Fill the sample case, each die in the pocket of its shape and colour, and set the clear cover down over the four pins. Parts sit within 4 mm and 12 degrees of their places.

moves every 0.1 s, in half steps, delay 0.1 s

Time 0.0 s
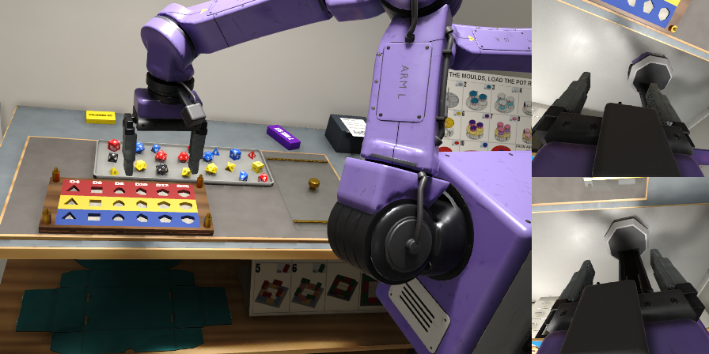C530 R577606460500600500593500536094e659550479 L478614434500600500594500535094e549522408

hold
B505500501
B518500503
B534500506
B547500508
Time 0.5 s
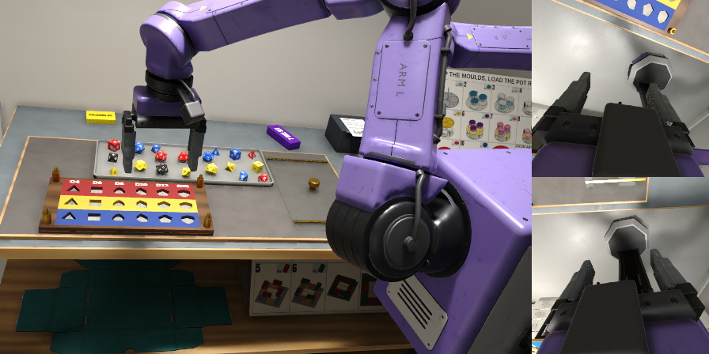C530 R576605462500600501593500536094e657550482 L476613436500600501593500536094e548522411

B552500509
B549500509
B537500508
B520500505
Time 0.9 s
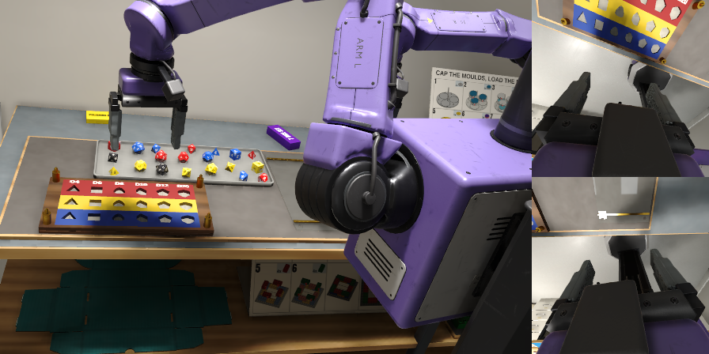C530 R565606483500600499592500538094e648550502 L466614454500600499593500538094e540522428

hold
hold
hold
hold
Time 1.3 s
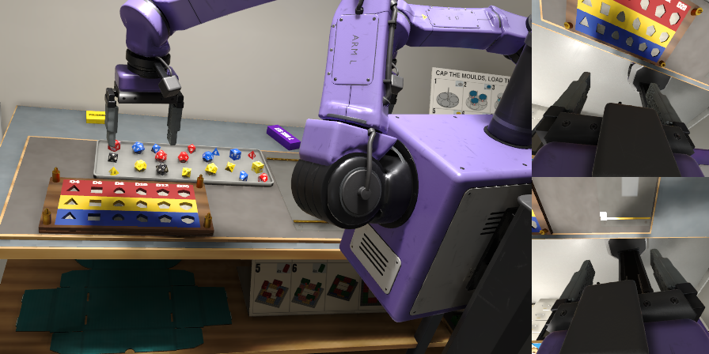C530 R564605483500600500592500539094e645550507 L466613454500600500592500539094e537522432

hold
hold
hold
hold
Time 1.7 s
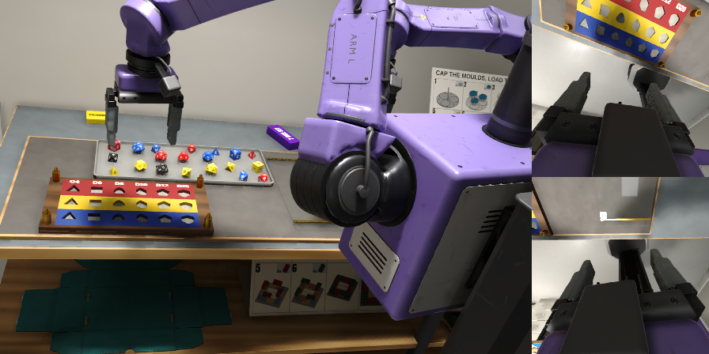C530 R564606484500600500592500539094e645550507 L465614455500600500592500539094e537522432

hold
hold
hold
B500500496
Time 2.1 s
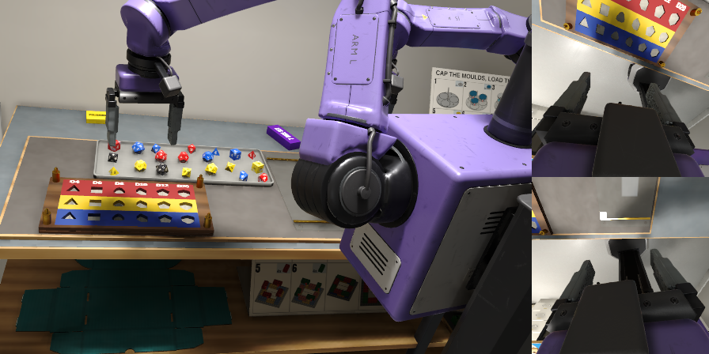C530 R564606484500600500592500539094e645550507 L466614455500600500592500539094e537522432

B500500486
B500500470
L503498503 B499500455
R504500504 B499500443
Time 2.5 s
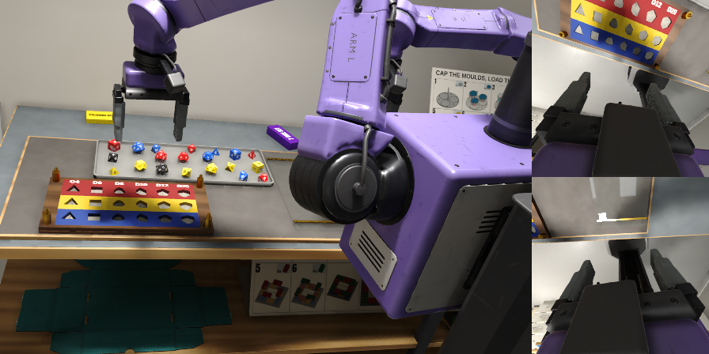C530 R568606486500600500594500534094e649550505 L468614462500600500594500533094e539522434

L505498504 B499500434
B499500428
L502500501 B499500424
R501500498 B499500424
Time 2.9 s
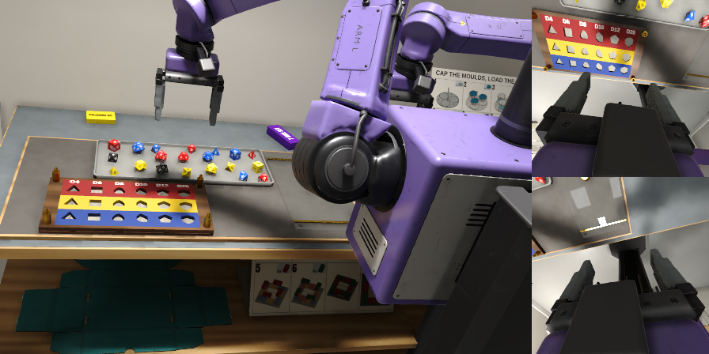C530 R585606491500600500599500515094e667550494 L483614487500600500599500515094e546522445

B499500426
B499500432
B499500441
B499500453
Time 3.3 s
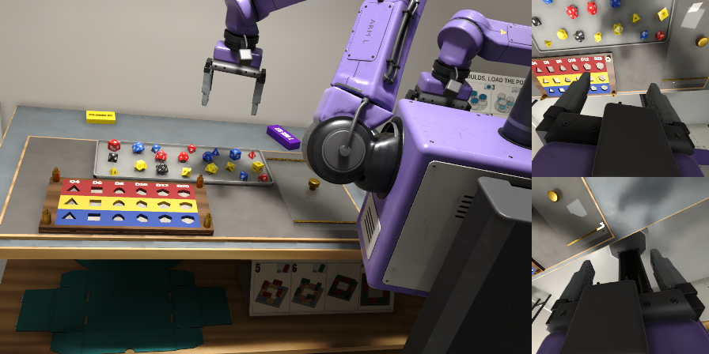C530 R604606492500600500600500494094e685550478 L503614510500600500600500494094e556522456

B499500466
L497500497 B499500481
R496500499
L495500497
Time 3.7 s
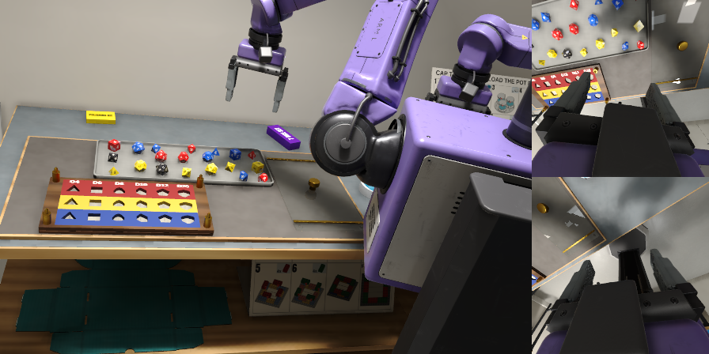C530 R612606491500600500599500485094e693550469 L513614518500600500599500485094e562522461

hold
hold
hold
hold
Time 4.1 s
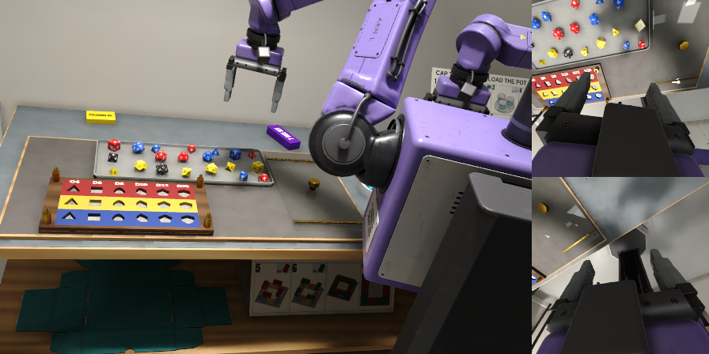C530 R611606491500600500599500485094e692550469 L512614517500600500599500485094e562522460

E506499
E528494
E560488
E595481
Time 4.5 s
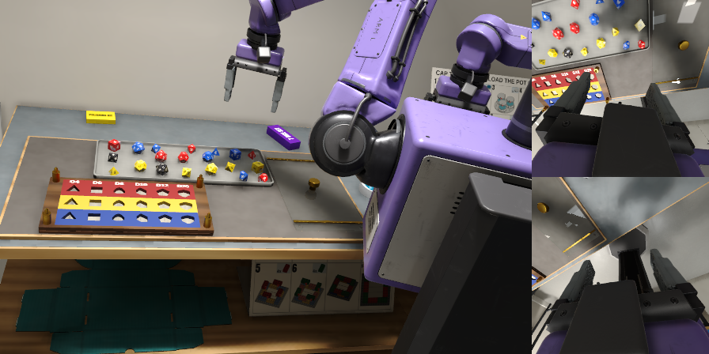C530 R611606491500600500599500486094e692550469 L512614517500600500599500485094e562522460

E621475
E634473
E630473
E609478
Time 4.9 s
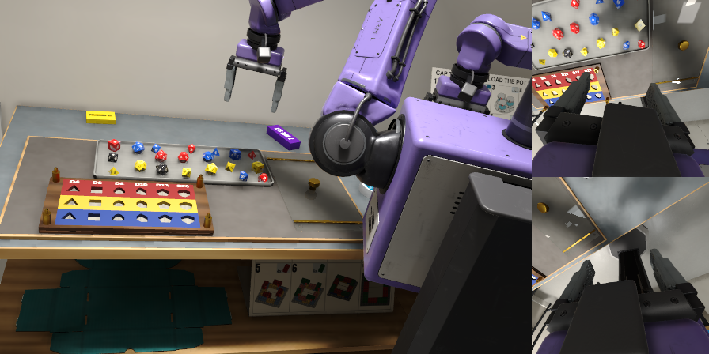C530 R611606491500600500599500486094e692550469 L512614517500600500599500485094e562522460

E575485
hold
hold
hold
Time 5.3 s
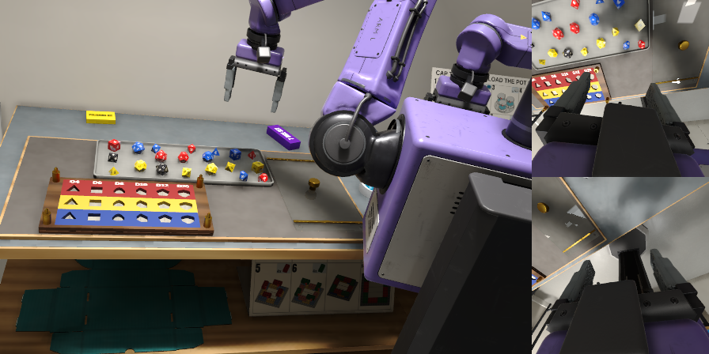C530 R611606491500600500599500486094e692550469 L512614517500600500599500485094e562522460

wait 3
L498500501
L489504501500504500500
L475510503500508500500
L446522504500518500500
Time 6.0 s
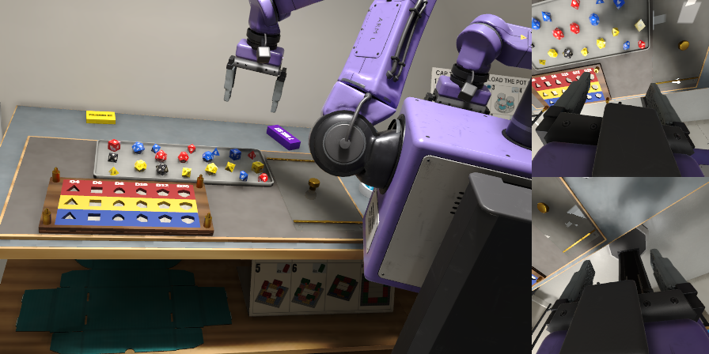C530 R611606491500600500599500485094e692550469 L512614517500600500599500485094e561522461

L418534505500528500500
L387544502500538500500
L368552498500544500500e390520543
L354554489501548502500e383526538
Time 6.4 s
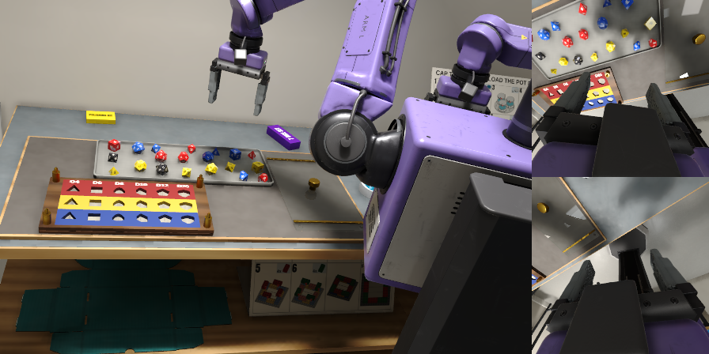C530 R612606491500600500599500485094e692550469 L501618518500600500596500472094e552522465

L350554480501550502500e378530529
L349550470501550502500e376532516
L350546463501550502500e377534505
L361540457501546502500e389536497
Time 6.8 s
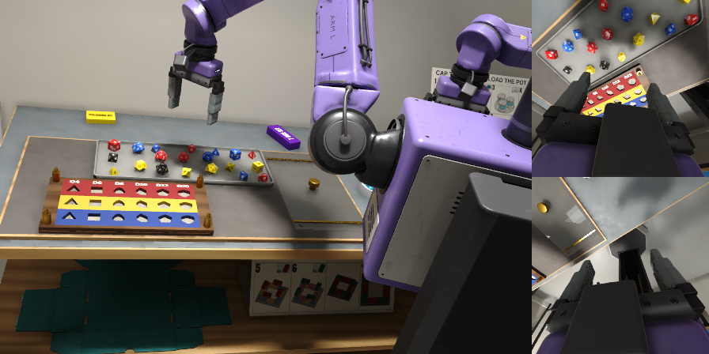C530 R611606491500600500599500486094e692550469 L478626516501600500586499448094e532527470

L378534456501542502500
L406524464501532502500
L435514472501522502500
L463506485499514503500
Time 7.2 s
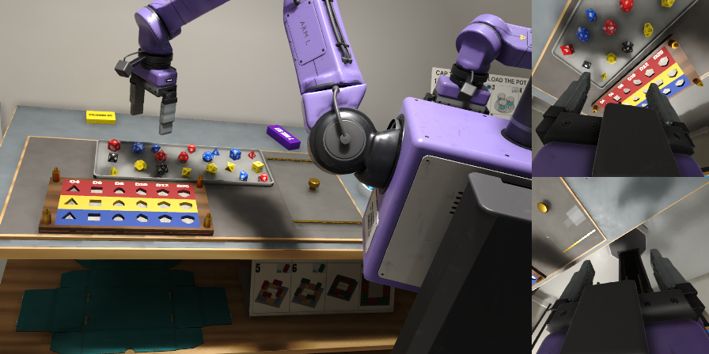C530 R611606491500600500599500486094e692550469 L458632510501600500571499430094e516532469

hold
hold
L499500498
hold
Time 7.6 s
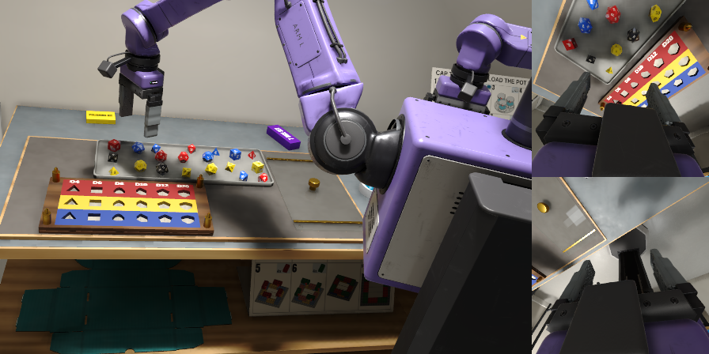C530 R611606491500600500599500485094e692550469 L454633508500600500567500426094e513533468

hold
L501508502502496499460
L503520505500492500460
L505540511500486500463
L506556517500482500500
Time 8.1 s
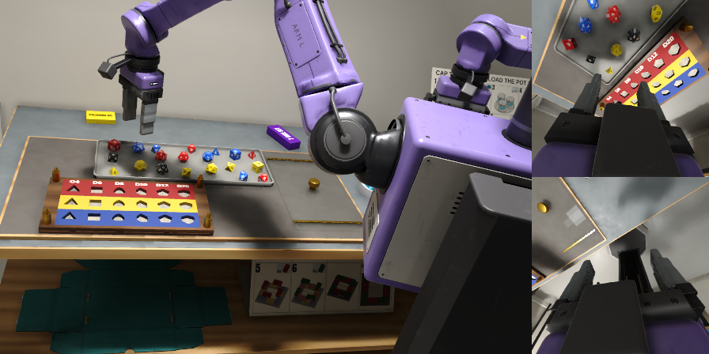C530 R611606491500600500599500486094e692550469 L454634508500600500568500427054e512534469

L506568521500478500500
L508574525500476500500
L507576523500476500500
L509572522500478500500
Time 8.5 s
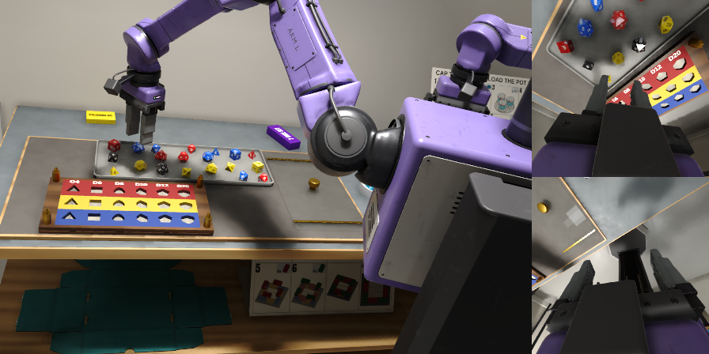C530 R611606491500600500599500486094e692550469 L455644511500600499575500434039e511539473

L506560517503480501500
L505546511501484502500
L504528507
hold
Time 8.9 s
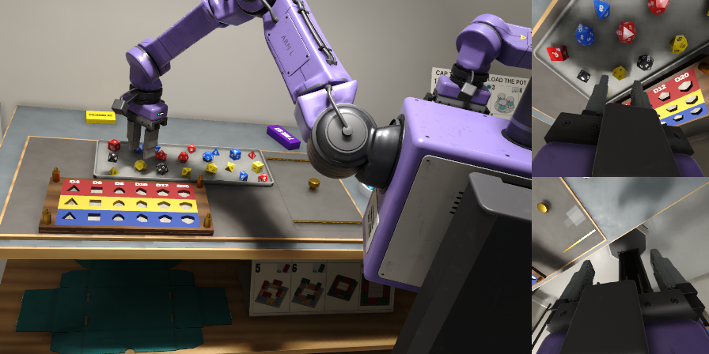C530 R611606491500600500599500486094e692550469 L456654514500600500582500443039e509545478

hold
hold
hold
L500510500502500499500
L500520500
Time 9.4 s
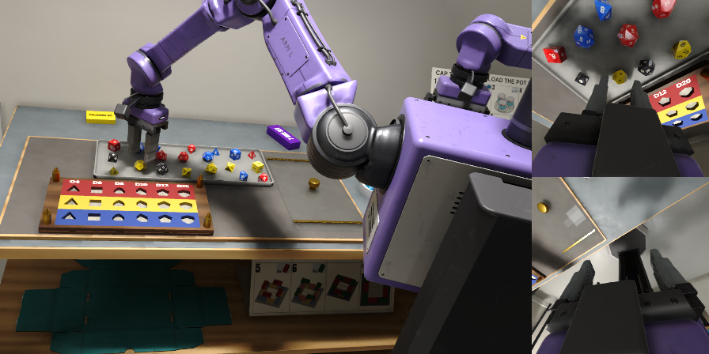C530 R611606491500600500599500485094e692550469 L456656514499600500584500445039e509546479

L500530500
L500532500
L500528500
L500522500e498516510
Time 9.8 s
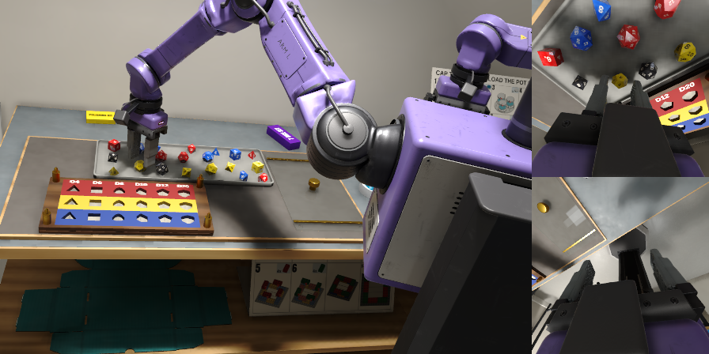C530 R611606491500600500599500486094e692550469 L456659515500600500584500445039e507548479

hold
hold
hold
L500500500500500500484
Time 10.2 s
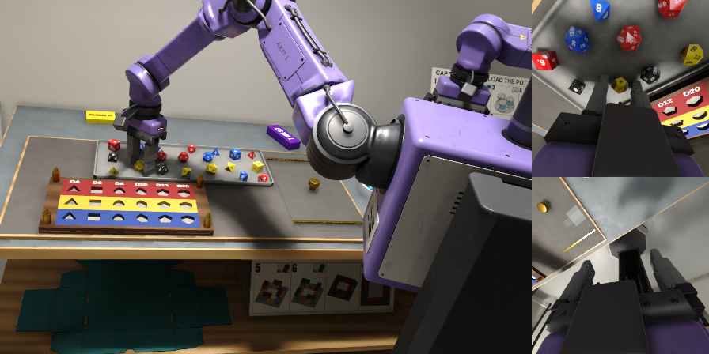C530 R611606491500600500599500486094e692550469 L456662515500600500584500445039e507550480

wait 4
L502500499500500500495
hold
hold
hold
L500488500
L500474500
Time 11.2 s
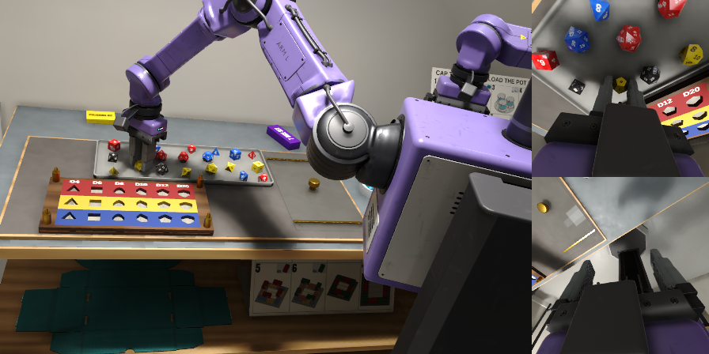C530 R611606491500600500599500486094e692550469 L456662515500600500584500445026e507550480

L503450496500502500500
L507434488500506500500
L517432467500514500500
L531442445499522498500
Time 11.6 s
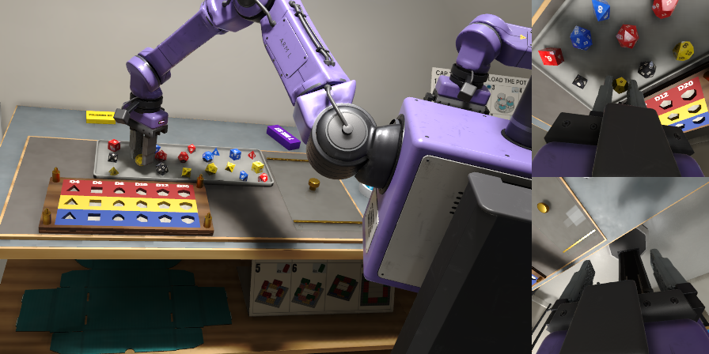C530 R611606491500600500599500486094e692550469 L456657514500600501583501444026e509546479

L544464422499528498500
L551482405499532498500
L559494397500534500500
L560498392498536501500e522446445
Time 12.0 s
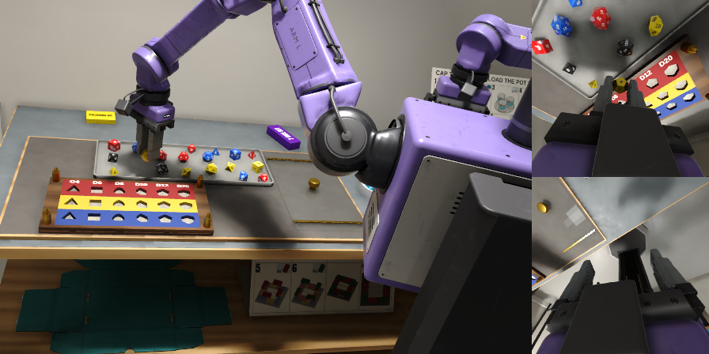C530 R611606491500600500599500485094e692550469 L462649504500600501575500434026e512536471

L561500394498536501500e522450445
L558502400497534499500e515458446
L548516416499530498500e501474457
L534528438499526498500e489492472
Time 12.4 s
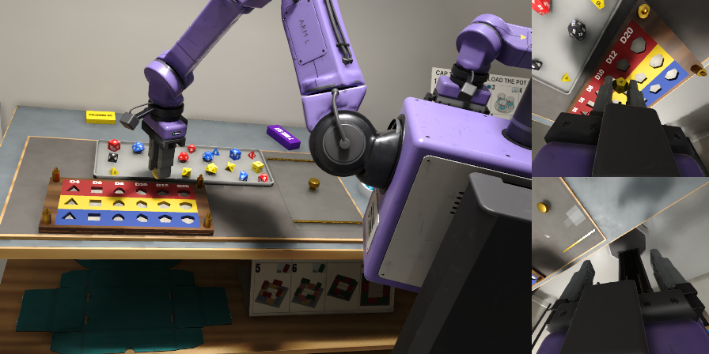C530 R611606491500600500599500486094e692550469 L471649487500600501561501421026e515527462

L521538461
L511538481
L505528493
hold
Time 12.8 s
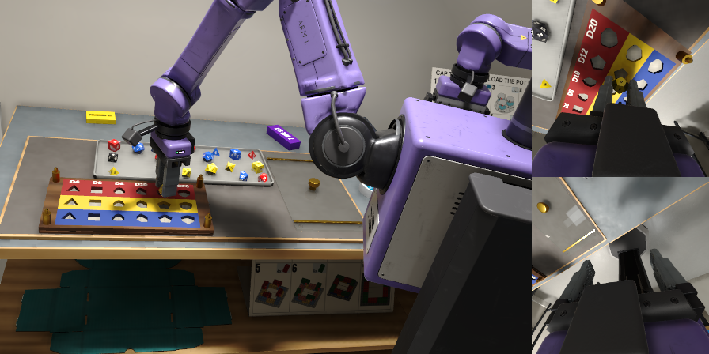C530 R611606491500600500599500486094e692550469 L475654479501600500552500414026e513527458

hold
L500500500
hold
hold
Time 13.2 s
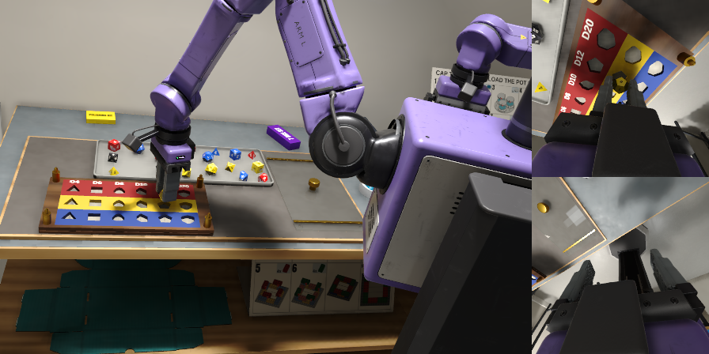C530 R611606491500600500599500485094e692550469 L476656479500600500551500414026e512528459

L498508501
L498516501
L498522501
L500520500
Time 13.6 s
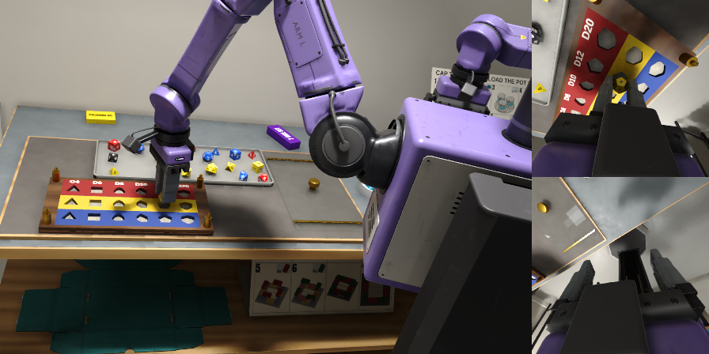C530 R611606491500600500599500486094e692550469 L475657479500600500551500414026e511528459

L500518500501500502500
L500516500
L502512499
L502510499
